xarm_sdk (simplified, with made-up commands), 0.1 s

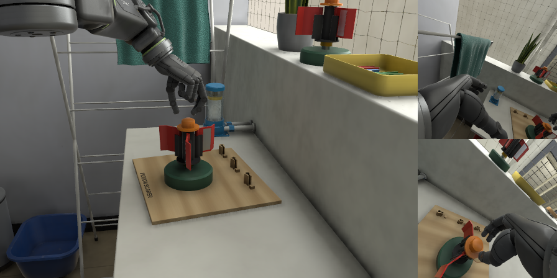R 599 -155 1028, 1 0 -100, 90 -44 1, 24, tips 8 19 104, 21 57 105, 5 56 105, -9 36 47, -18 35 43. L 431 266 1209, 36 -78 -51, -90 -44 5, 81, tips 13 10 103, 18 -89 104, 3 -89 105, -11 -90 102, -24 -88 86. Base. Camera 353 -867 1257, 36 86 -37, 92 -38 1
right.set_servo_cartesian([599.1, -155.4, 1027.5, 179.7, -0.3, 63.8])
right.set_gripper_position(256)
right.move_thumb(7.7, 19.5, 104.1)
right.move_index(21.3, 57.0, 105.2)
right.move_middle(5.2, 55.7, 104.9)
right.move_ring(-8.9, 35.9, 47.3)
right.move_little(-18.3, 35.0, 42.7)
left.set_servo_cartesian([430.9, 266.3, 1208.6, 174.0, -59.2, -58.5])
left.set_gripper_position(850)
left.move_thumb(12.6, 10.3, 103.3)
left.move_index(17.8, -89.0, 104.3)
left.move_middle(3.3, -89.5, 105.3)
left.move_ring(-10.6, -90.1, 102.1)
left.move_little(-23.7, -87.9, 85.8)
base.move(0.0, 0.0, 0.0)

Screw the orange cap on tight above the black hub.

right.set_servo_cartesian([565.4, -161.1, 1063.0, 179.9, -0.2, 63.7])
right.set_gripper_position(425)
right.move_thumb(10.7, 10.5, 104.1)
right.move_index(20.3, 68.0, 105.2)
right.move_middle(5.2, 66.7, 104.9)
right.move_ring(-7.9, 32.9, 50.3)
right.move_little(-18.3, 34.0, 45.7)
left.set_servo_cartesian([430.7, 266.1, 1208.6, 174.2, -59.1, -58.7])
base.move(-0.1, -0.1, 0.0)
